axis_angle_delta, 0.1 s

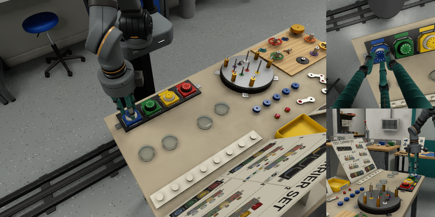R 426 -183 52, -8 3 -100, -47 88 6, 32. Base. Camera 906 -279 616, -58 27 -77, 51 86 -8

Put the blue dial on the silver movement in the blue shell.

position: 0.0 0.0 -0.7; rotation: 0.50 -0.23 -0.83 1.4; gripper: 2.9
base: 0.0 0.0 0.0
